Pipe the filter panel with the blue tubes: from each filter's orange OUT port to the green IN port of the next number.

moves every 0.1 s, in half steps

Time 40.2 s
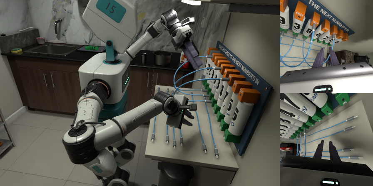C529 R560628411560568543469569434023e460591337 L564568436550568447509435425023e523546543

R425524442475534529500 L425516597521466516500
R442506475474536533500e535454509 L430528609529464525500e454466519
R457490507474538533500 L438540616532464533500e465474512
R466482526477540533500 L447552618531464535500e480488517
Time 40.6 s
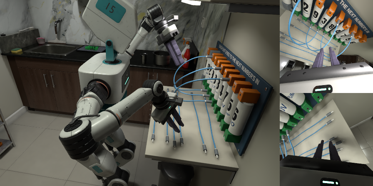C529 R548630404553583518443550435023e464584339 L550572455551581470534449421023e513539548

R469482532481540528500 L452564615528462532500e490498520
R466492521483538522500 L460576606523460525500e493504529
R459500507484538518500 L464582599518460519500e495508536
R454506497487538515500 L468586594516462512500e497512537
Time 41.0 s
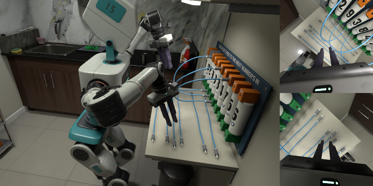C529 R539628409535593489416527453023e481567350 L539589482536593500567474431023e511540555

R453510493488538514500 L473588591516462509500e498512536
R450512490489538512500 L477590589515460508500e499514531
R451512489488538511500 L482590590515460508500e503516530
R453510490487540512500 L489588594516458506500e507520528
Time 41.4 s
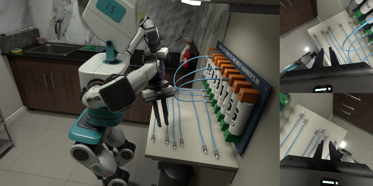C529 R529630407522594472404515478023e486560356 L534609502528594520586485451023e511543563

R454508492487542515500 L496586595516458509500e513526528
R458508493488542516500 L502584595516460512500e519534527
R466510494491538516500 L509580590516462512500e522538527
R483518495492530512500 L517570568512470511500e524536518
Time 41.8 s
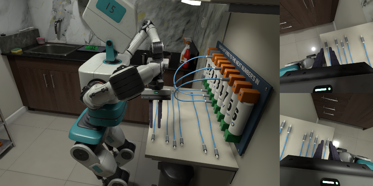C529 R520632405500592460400504507023e491557363 L535627522512592538598496479023e515550569

R497524497495520509500 L520558544508480507500
R501516498 L514532520503490503500
R501506498500502500500 L505510507
hold
